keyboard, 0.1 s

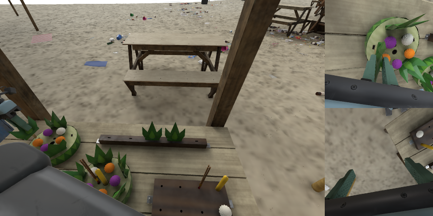R 398 234 20, 0 100 0, -92 0 38, 110. L -560 446 373, 30 95 -5, 94 -30 -15, 15. Base. Head 23 42. Camera 570, 0 67 74, 100 0 0

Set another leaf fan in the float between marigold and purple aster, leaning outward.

L> f2 w1 x3
